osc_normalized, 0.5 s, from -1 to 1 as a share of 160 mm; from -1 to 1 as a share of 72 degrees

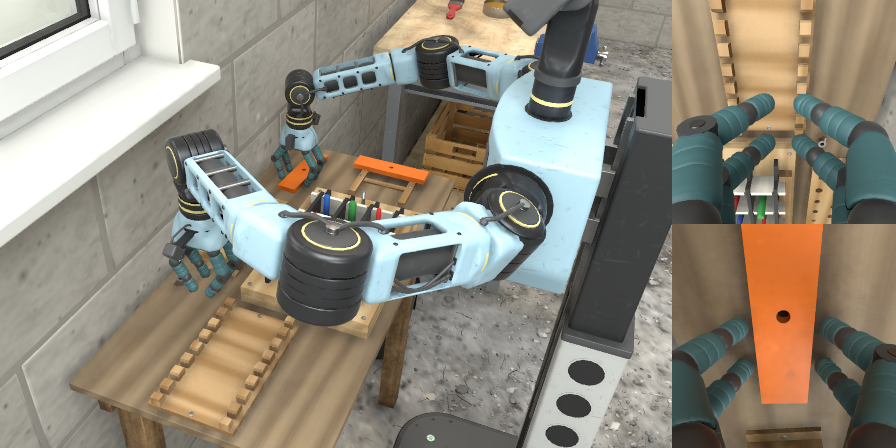R 581 -288 -21, 0 0 -100, -100 8 0, 52, tips 19 -34 131, 19 34 131, -19 34 131, -19 -34 131. L 483 289 140, 0 0 -100, 100 0 0, 13, tips 19 15 131, 19 -15 131, -19 -15 131, -19 14 131. Base. Camera 38 969 836, 27 -76 -59, -93 -36 4

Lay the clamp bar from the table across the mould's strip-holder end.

[0.000, 0.002, 0.001, 0.000, 0.000, 0.000, 0.28, 0.000, 0.046, 0.004, 0.000, -0.045, 0.003, 0.000, -0.037, -0.002, 0.000, 0.035, -0.002, 0.000, 0.000, 0.000, 0.000, 0.000, 0.000, 0.77, 0.000, 0.000, 0.000, 0.000, 0.000, 0.000, 0.000, 0.000, 0.000, 0.000, 0.000, 0.000, 0.000, 0.000, 0.000]
